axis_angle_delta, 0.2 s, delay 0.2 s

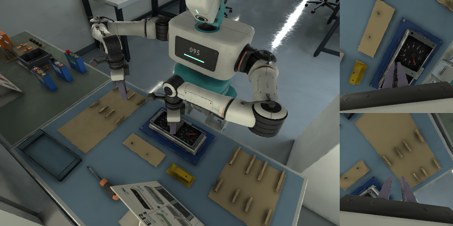R 376 -223 125, 0 0 -100, -69 -73 0, 28. L 359 55 60, 0 1 -100, -79 -61 -1, 8. Base. Camera 755 340 748, -52 -40 -76, -61 79 1

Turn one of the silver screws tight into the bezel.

right position: 0.0 -0.1 0.0
left position: -0.1 -0.1 -0.2; rotation: -0.02 0.00 -1.00 23.3; gripper: 0.0
base: 0.0 0.0 0.0
